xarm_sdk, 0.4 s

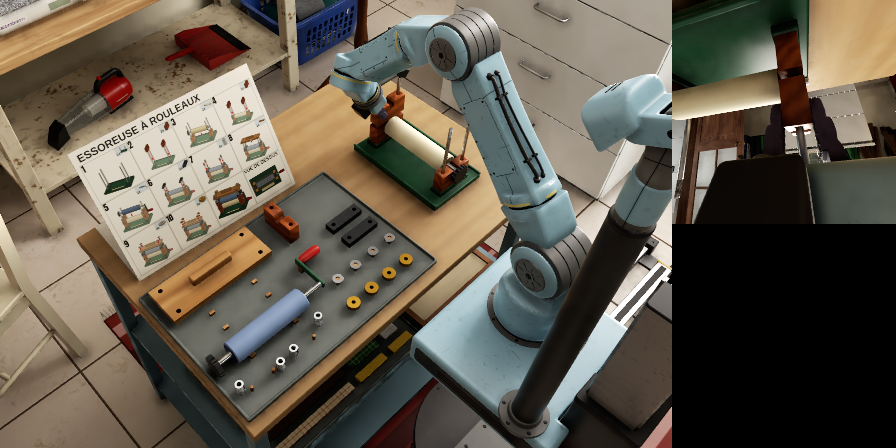R 596 -128 124, -2 -50 -87, 100 -3 0, 25. Base. Camera -168 756 1168, 45 -43 -78, -69 -72 0
arm.set_servo_cartesian([596.4, -127.9, 123.8, -179.7, 29.9, 88.4])
arm.set_gripper_position(300)
base.move(0.0, 0.0, 0.0)

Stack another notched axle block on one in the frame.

arm.set_servo_cartesian([596.3, -127.9, 112.7, -179.9, 29.9, 88.3])
arm.set_gripper_position(2)
